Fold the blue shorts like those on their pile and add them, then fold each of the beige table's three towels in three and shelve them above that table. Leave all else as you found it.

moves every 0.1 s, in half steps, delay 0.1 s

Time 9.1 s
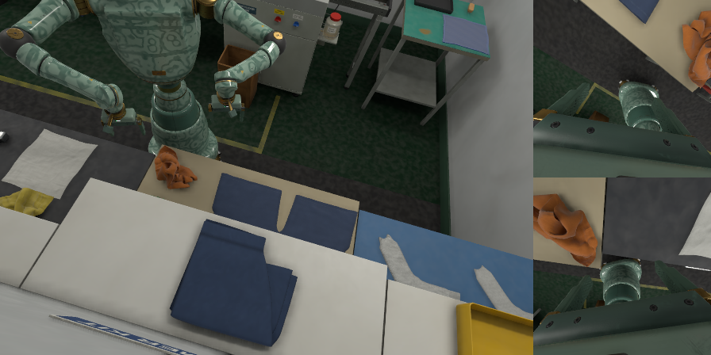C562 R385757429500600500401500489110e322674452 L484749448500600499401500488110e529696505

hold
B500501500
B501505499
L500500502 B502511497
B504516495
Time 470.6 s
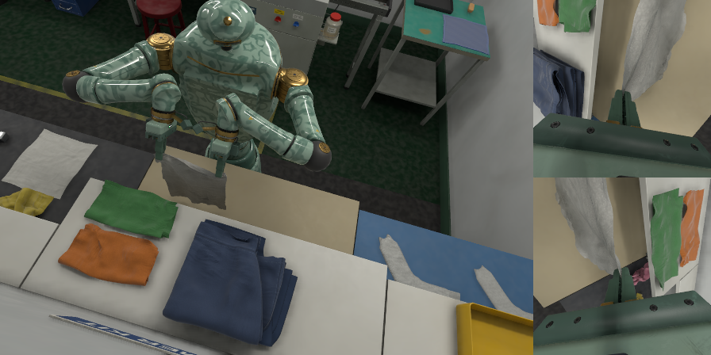C562 R435708374484582445478443421002e375681419 L483708361485582445522557579002e557685369

R495500489 L497500486 B493500500
R494500485 L497498486 B492500499
R496498483 L496498485 B491500499
R496498483 L495500481 B490500500
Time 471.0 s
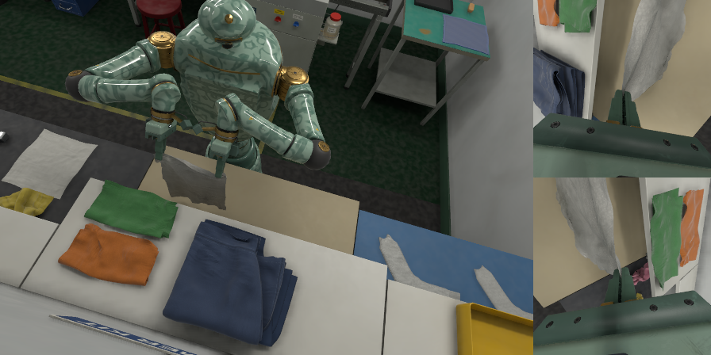C562 R435708374484582445478443421002e376682421 L483707361485582445522557579002e557686372

R495498479 L496500478 B488500500
R494498477 L495498479 B487501499
R494498477 L494498477 B487501499
R494498475498500499500 L494498475 B486500500
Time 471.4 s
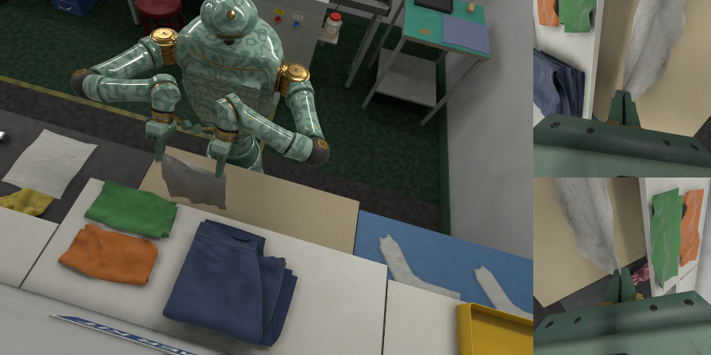C562 R435708374484582446478443421002e378685425 L483707361485582445522557579002e557688376

R491500471 L493500471e491522498 B485500500
R491498471 L491498471e485526498 B485500499
R493498471 L493498471e489522499 B485500499
R492500469e510520491 L492500469 B484500499
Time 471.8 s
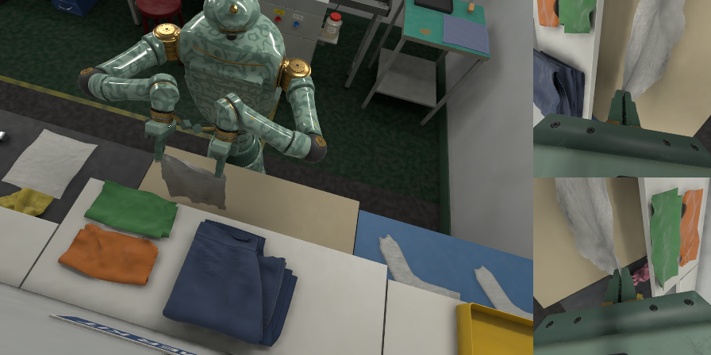C562 R435708374485582445478443421002e381688430 L483707361485582445522557579002e556693381

R490498468e510522491 L492500469 B483501500
R492498469e512518491 L492498469 B483501500
R494498469e512514491 L492496467 B483500499
R492498469e512514491 L492498467 B483500499
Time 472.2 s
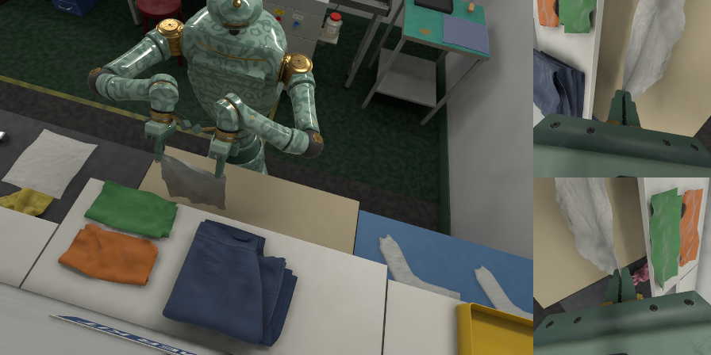C562 R435708374485582445478443421002e385692435 L483707360485582445522557579002e555696388

R488500468 L490500468 B482500499
R490498468 L490498469 B483500499
R492496469 L493498471498500500500 B483500499
R492498469 L492500469 B483501500
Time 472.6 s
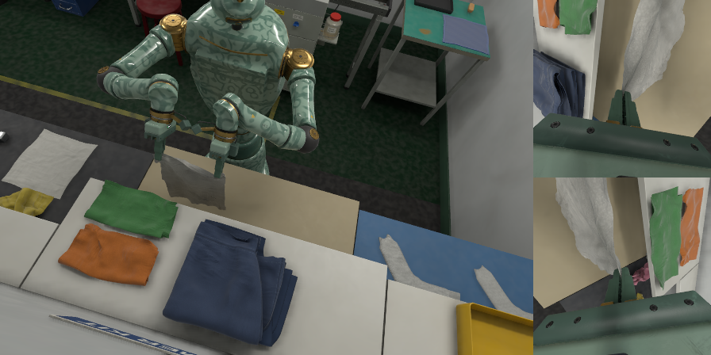C562 R434708374484582445477443421002e390695441 L482707360485582445522557579002e553699395

R493500471 L492500469 B484501500
R493498473 L493498471 B485500499
R493498473 L491498473 B485500499
R491498473 L492498475 B486500500
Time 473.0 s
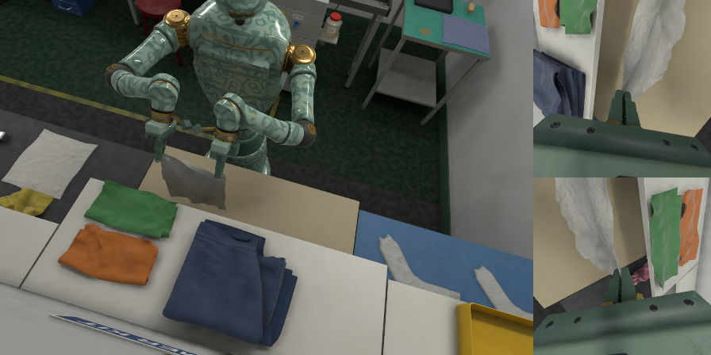C562 R434708374484582445477443421002e394696446 L483707360485582445522557579002e551701402

R494498475 L494498477 B487500500
R496500476 L496498476e482508503 B488500499
R495500479 L495498479 B489500499
R494498483 L494498483 B490500500
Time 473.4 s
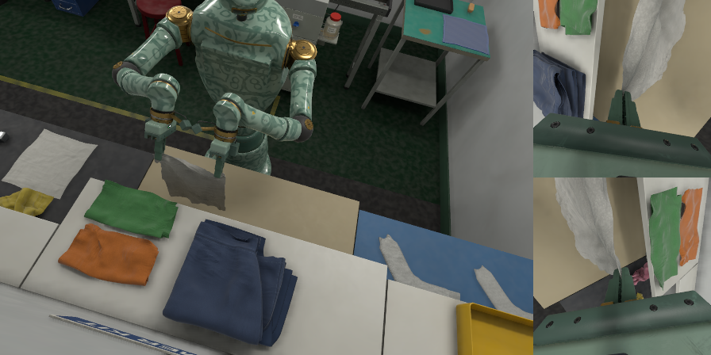C562 R434708374484582445477443421002e399697450 L482707360485582445523557579002e549702407

R496498485 L496498483 B491500500
R497498486 L496498485 B492501500
R497498488 L497498488 B493501500
R498500490 L498500490 B494500499
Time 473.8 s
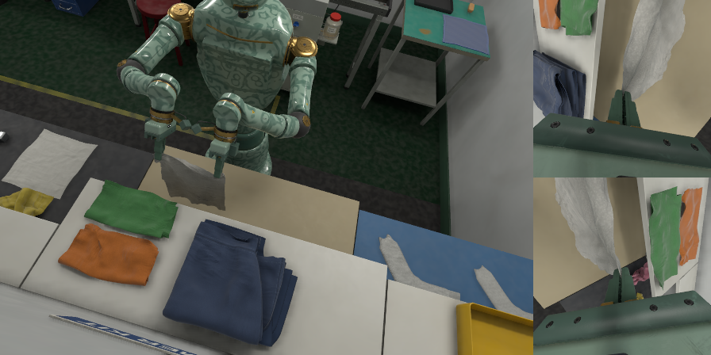C562 R434708374484582445477443421002e402697453 L482707360485582445523557579002e548702411

R498498492 L499498494 B496500499
R497498497 L497498497 B497500500
R500498498
L502500500
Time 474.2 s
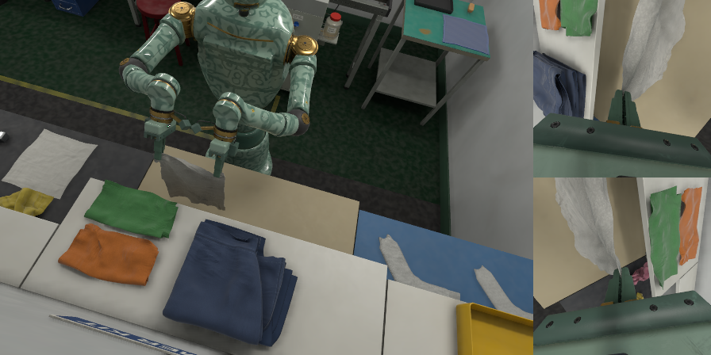C562 R434708374484582445477443421002e403697454 L482707360485582445523557579002e547701413

hold
hold
hold
hold
hold
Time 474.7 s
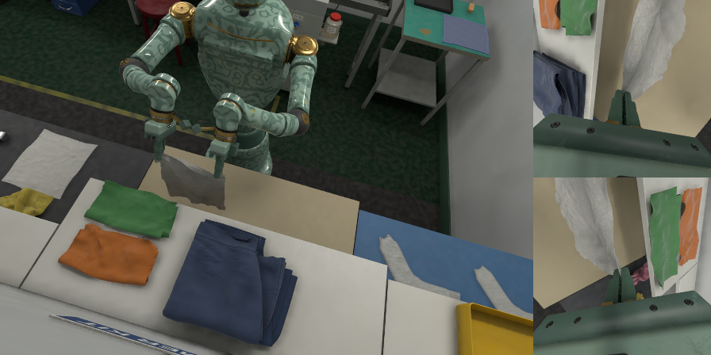C562 R434708374484582445477443421002e403697454 L482708360485582445523557579002e547702413

hold
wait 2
R501506498 L500506498
R503516495502498500500 L501516498502500500500
R506526500508498498500 L503526503506498499500
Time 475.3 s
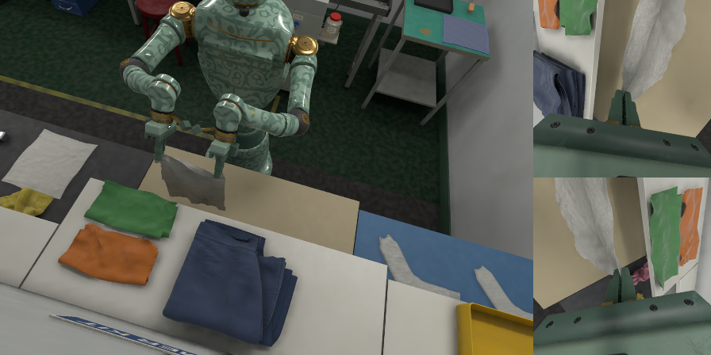C562 R434709373484582445477443421002e403697454 L482709360485582445523557579002e547702413

R507528513510500498500 L505530513510498498500
R509526527512500497500 L509528527512500497500
R509520537514500497500 L512522538514500497500
R511516545514500497500 L514516546513500495500
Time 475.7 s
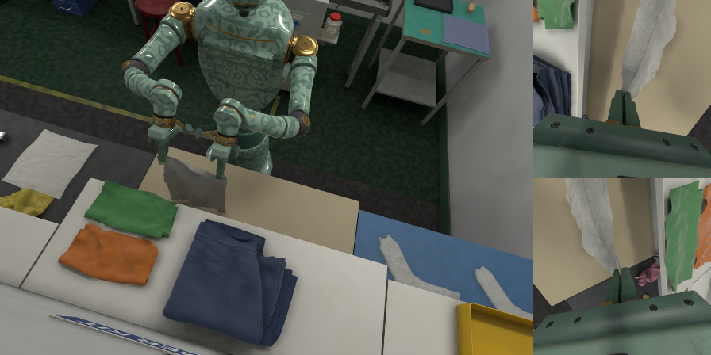C562 R436715377486586451477449417002e403699454 L484715363486586451523551583002e548704414

R512512548514500497500 L514512548513500495500
R512512548514500497500 L514510548514500497500
R514512548514500497500 L514510546514500497500
R512512546514500497500 L514512546515500496500
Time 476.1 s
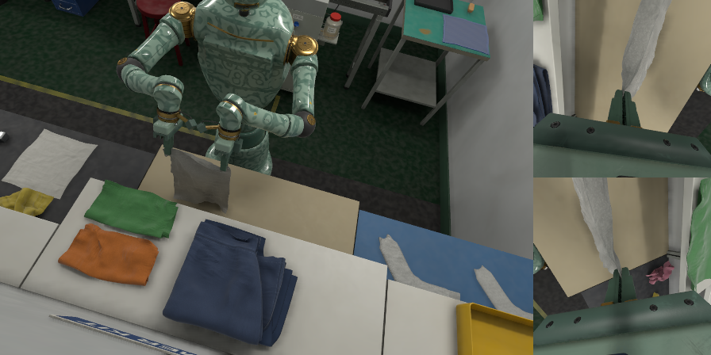C562 R439718387488591459476458413002e400698456 L486718373489591459524542587002e553703413

R512512546514500497500 L514514548515500496500
R512512546515500496500 L512512548514500497500
R514514546515500494500 L514514546514500497500e512492499
R513516544513500495500 L513516544514500497500
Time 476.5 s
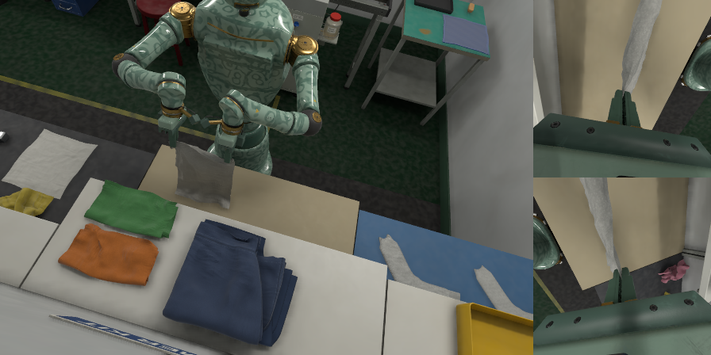C562 R441721396491595469475467409002e397696458 L489721383491594468525533591002e558700413

R510520541512500497500 L513520542513500495500
R510522541512500497500e491506506 L510522541511500495500
R510524541512500497500 L510524539512500497500
R510526539510500498500 L512526538512500497500
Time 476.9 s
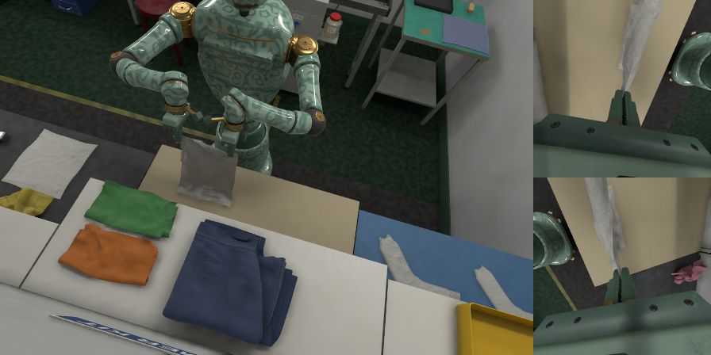C562 R444726405494597477474476407002e394696460 L491725392494597476526525593002e561700413

R511528536510500498500 L512528538510500498500
R511530536512500497500 L511530536510500498500
R509530537512500497500 L511530536512500497500
R509530537512500497500 L509530537512500497500
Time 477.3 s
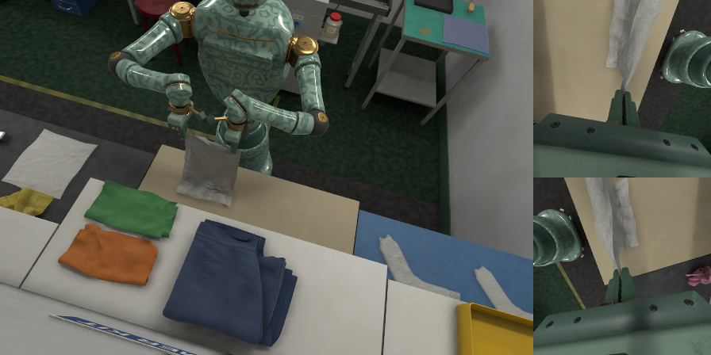C562 R446732413495599484473483405002e392697461 L494732400495599484527517595002e564701413

R509530535510500498500 L509530535510500498500e507522504
R510532532510500498500 L510532532509500496500
R510532532510500498500 L510532532511500495500
R508534533512500497500e498526507 L510532532512500497500
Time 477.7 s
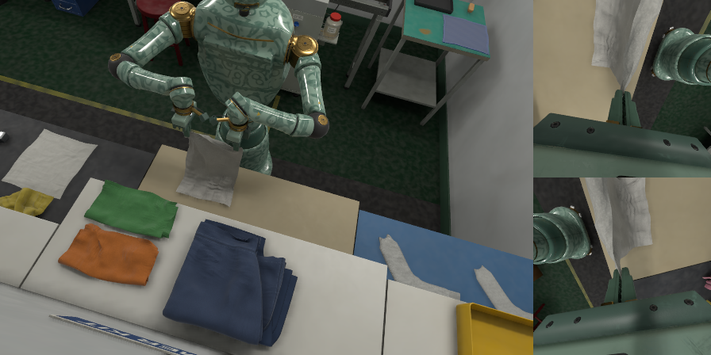C562 R448739420497600491473491404002e391700463 L496738407498600491527509596002e566705414

R508534533512500497500 L508534533510500498500
R508534531510500498500 L508534533510500498500
R508534531510500498500 L510534531510500498500
R508534531509500496500 L510534531510500498500
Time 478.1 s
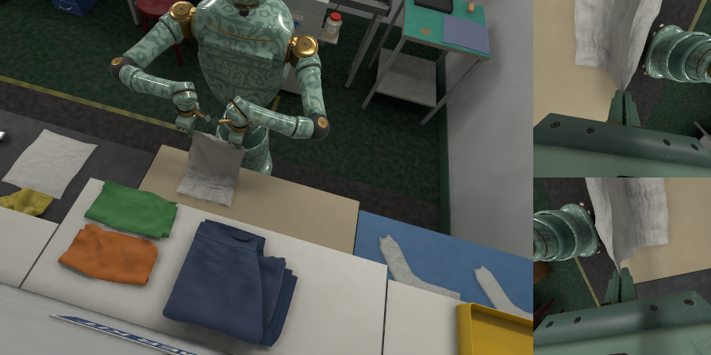C562 R450746427499600498473498404002e390705464 L497746413499600498527502596002e567709415

R510534531509500496500 L510534531512500497500
R510534531510500498500 L508534531510500498500
R508534531510500498500 L508534531510500498500e502530510
R507534529510500498500 L510534531509500496500e502532510
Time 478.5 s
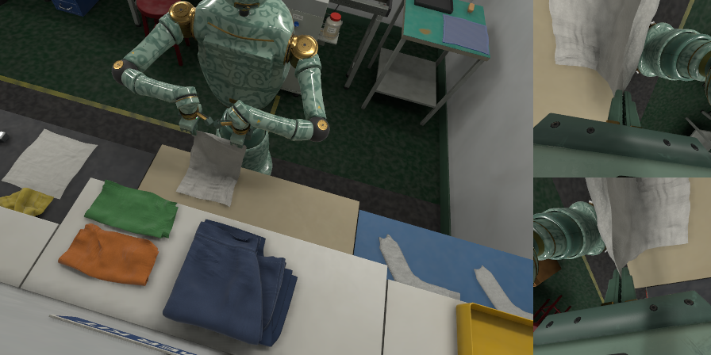C562 R452754433501600506473506404002e390710466 L499754420501600506527494596002e569714417

R507534529510500498500 L509534529507500496500
R508532531510500498500 L507534529508500498500
R508532531508500498500 L508532533510500498500
R510532532506500499500 L511530534508500498500
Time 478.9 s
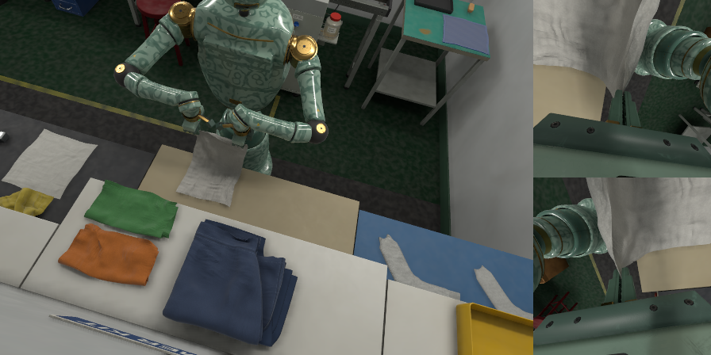C562 R453761439503599512473513405002e389715468 L501761426503599512527488596002e570720419

R511530534506500499500e502530514 L511530534
R509528535 L510530532502500500500
R508530533 L508530531
R506534525 L507534527
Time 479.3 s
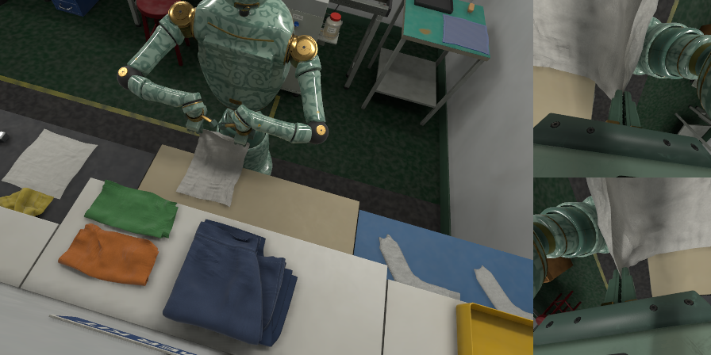C562 R455768447504599515473516405002e389721471 L503768433504599515526485595002e572725422

R504538515 L504538517
R500538498 L500538498
R495532481 L495532481e496530516
R492522467 L492524467
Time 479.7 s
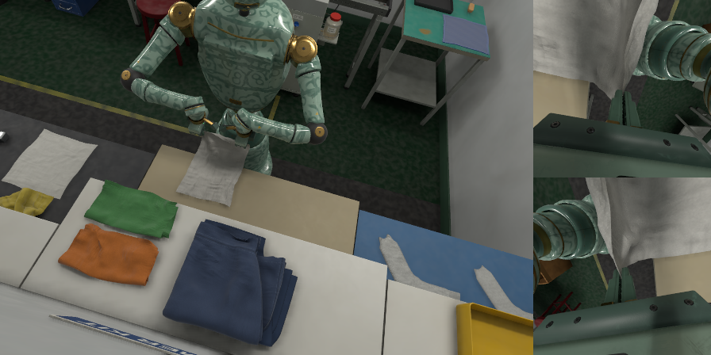C562 R456776448504599516473516405002e390727474 L503776435504599515526484595002e573731425

R490516461 L490516461
R487510458 L487508458
R487506458 L487506458
R489504457e513506495 L487506458
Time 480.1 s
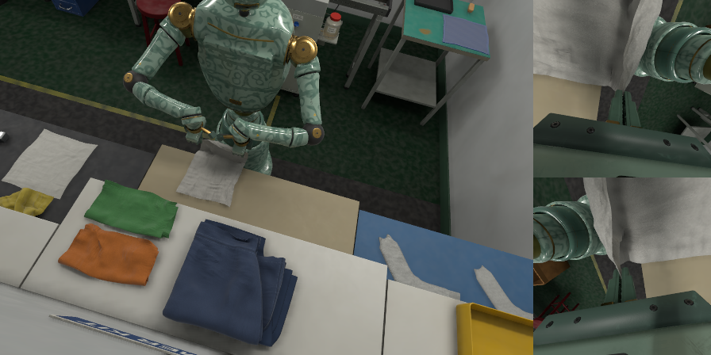C562 R453780440504599516473516405002e392729473 L501779426504599515526484595002e571734426

R489506457 L489506457
R487510458 L489510457
R488512460 L488512460
R491514465 L489514464
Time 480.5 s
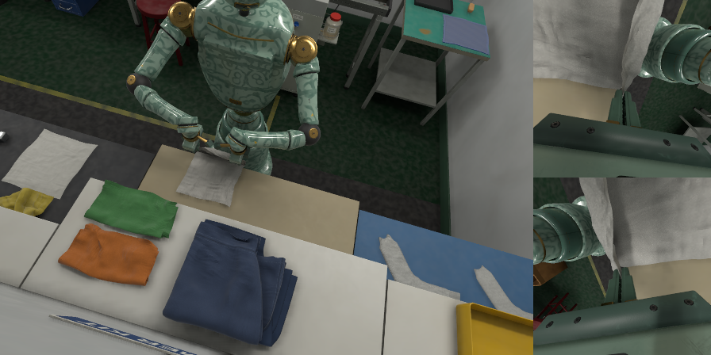C562 R451782430504599516473516405002e395730471 L499781417504599516526484595002e567734426

R493512471 L490512469e483512504
R494510477 L495510479
R494508485 L497508486
R498504492 L498504492
